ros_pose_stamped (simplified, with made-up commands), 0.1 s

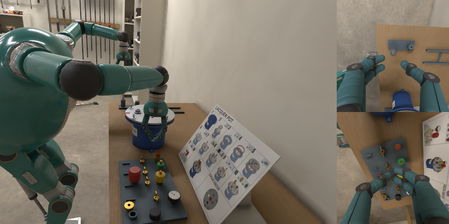R 464 -317 169, 0 -1 -100, 97 -23 1, 2, tips 0 -10 146, 12 10 147, -12 8 147. L 395 423 249, 1 0 -100, 100 -1 1, 34, tips 0 26 145, 12 -25 147, -12 -25 146. Base. Camera 296 -1024 561, 27 89 -37, 96 -26 9
right_pose: {position: {x: 0.4643, y: -0.3168, z: 0.1692}, orientation: {x: 0.784, y: 0.620, z: 0.000, w: 0.004}}
right_gripper: {position: 0.0024}
right_thumb: {thumb_x: 0.0000, thumb_y: -0.0102, thumb_z: 0.1458}
right_index: {index_x: 0.0115, index_y: 0.0103, index_z: 0.1470}
right_middle: {middle_x: -0.0115, middle_y: 0.0084, middle_z: 0.1473}
left_pose: {position: {x: 0.3951, y: 0.4234, z: 0.2487}, orientation: {x: 0.712, y: 0.702, z: 0.004, w: 0.002}}
left_gripper: {position: 0.0342}
left_thumb: {thumb_x: 0.0000, thumb_y: 0.0261, thumb_z: 0.1454}
left_index: {index_x: 0.0115, index_y: -0.0252, index_z: 0.1468}
left_middle: {middle_x: -0.0115, middle_y: -0.0251, middle_z: 0.1461}
base: {forward: 0.0000, left: 0.0000, turn_left: 0.000}

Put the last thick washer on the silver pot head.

right_pose: {position: {x: 0.4895, y: -0.2742, z: 0.1872}, orientation: {x: 0.784, y: 0.620, z: 0.000, w: 0.004}}
right_gripper: {position: 0.0000}
right_thumb: {thumb_x: 0.0000, thumb_y: -0.0005, thumb_z: 0.1411}
right_index: {index_x: 0.0115, index_y: 0.0021, index_z: 0.1438}
right_middle: {middle_x: -0.0115, middle_y: -0.0006, middle_z: 0.1436}
left_pose: {position: {x: 0.3952, y: 0.4234, z: 0.2485}, orientation: {x: 0.712, y: 0.702, z: 0.003, w: 0.002}}
left_gripper: {position: 0.0340}
left_thumb: {thumb_x: 0.0000, thumb_y: 0.0258, thumb_z: 0.1455}
left_index: {index_x: 0.0115, index_y: -0.0254, index_z: 0.1461}
left_middle: {middle_x: -0.0115, middle_y: -0.0254, middle_z: 0.1462}
